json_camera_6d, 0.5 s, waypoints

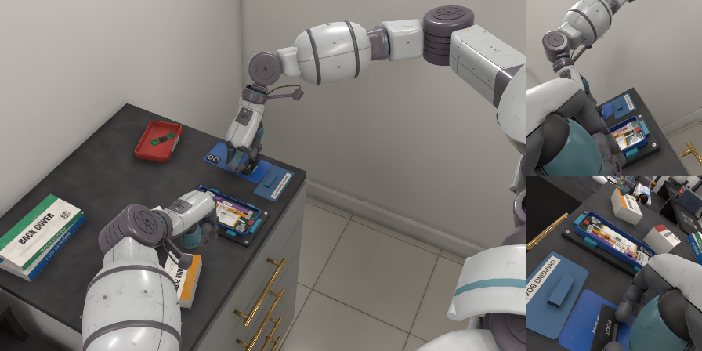R -45 -30 1410, -1 69 72, -55 60 -58, 15, tips 24 33 133, 26 83 135, 9 54 93. L -113 124 1157, 20 50 84, -43 82 -38, 0, tips 30 -55 100, 26 -60 154, 8 -54 93. Base. Camera 1911, 0 -68 -73
{"right": {"position": [-0.045, -0.030, 1.410], "rotation": [0.838, 0.401, -0.371, -0.546, 0.601, -0.584], "gripper": 0.015, "thumb": [0.024, 0.033, 0.133], "index": [0.026, 0.083, 0.135], "middle": [0.009, 0.054, 0.093]}, "left": {"position": [-0.113, 0.124, 1.157], "rotation": [0.880, 0.282, -0.382, -0.428, 0.819, -0.383], "gripper": 0.000, "thumb": [0.030, -0.055, 0.100], "index": [0.026, -0.060, 0.154], "middle": [0.008, -0.054, 0.093]}, "base": [0.000, 0.000, 0.000]}

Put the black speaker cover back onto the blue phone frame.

{"right": {"position": [-0.045, -0.030, 1.410], "rotation": [0.838, 0.401, -0.371, -0.546, 0.601, -0.583], "gripper": 0.008, "thumb": [0.024, 0.038, 0.133], "index": [0.027, 0.078, 0.135], "middle": [0.009, 0.054, 0.092]}, "left": {"position": [-0.113, 0.124, 1.157], "rotation": [0.880, 0.282, -0.382, -0.428, 0.819, -0.383], "gripper": 0.000, "thumb": [0.030, -0.055, 0.100], "index": [0.026, -0.059, 0.153], "middle": [0.009, -0.054, 0.093]}, "base": [0.000, 0.000, 0.000]}
